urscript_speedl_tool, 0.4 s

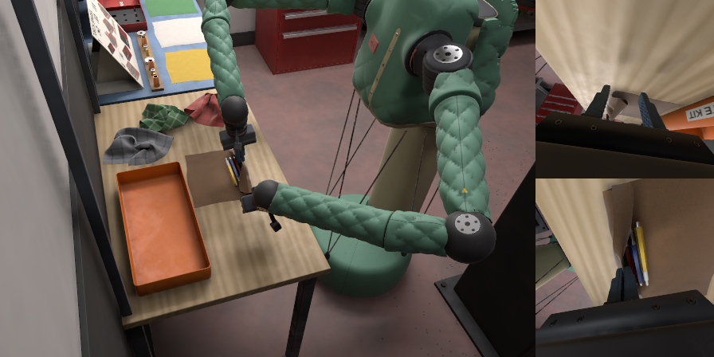R -36 1095 1153, 10 99 3, -95 11 -31, 2. L 16 1112 957, -18 82 54, -95 0 -31, 50. Base. Camera 2011, 4 72 70, 100 -5 0

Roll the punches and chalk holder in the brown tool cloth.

speedl(in_tool([-0.001, -0.002, -0.013, 0.04, 0.01, 0.00]), a=5) # right
rq_move(255) # right
speedl(in_tool([0.000, 0.000, 0.000, 0.00, 0.00, 0.00]), a=5) # left
rq_move(138) # left
set_base([0.000, 0.000, 0.000])
